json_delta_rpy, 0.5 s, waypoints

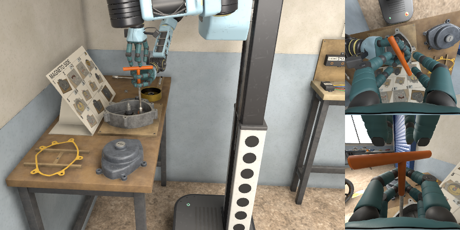R 368 26 1059, 27 96 0, 96 -27 1, 0, tips 19 -5 131, 19 6 130, -19 5 131, -19 -6 131. L 361 15 1140, 0 0 -100, 20 98 0, 41, tips 19 28 131, 19 -29 131, -19 -29 131, -19 28 131. Base. Camera 157 1164 1520, 5 -88 -47, -100 -6 0

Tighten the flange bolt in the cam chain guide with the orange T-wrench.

{"right": {"rotation": {"roll": -0.1, "pitch": 0.0, "yaw": 0.0}, "thumb": {"thumb_x": 0.0, "thumb_y": 15.3, "thumb_z": -8.4}, "index": {"index_x": 0.0, "index_y": -20.5, "index_z": -12.6}, "middle": {"middle_x": 0.0, "middle_y": -22.4, "middle_z": -13.6}, "ring": {"ring_x": 0.0, "ring_y": 23.7, "ring_z": -14.5}}, "left": {"position": {"x": -0.1, "y": -2.4, "z": -13.5}, "rotation": {"roll": 0.0, "pitch": 0.1, "yaw": -0.9}, "thumb": {"thumb_x": 0.0, "thumb_y": 0.0, "thumb_z": -0.1}, "index": {"index_x": 0.0, "index_y": 0.1, "index_z": 0.1}, "middle": {"middle_x": 0.0, "middle_y": -0.5, "middle_z": -0.3}, "ring": {"ring_x": 0.0, "ring_y": 0.3, "ring_z": 0.1}}}
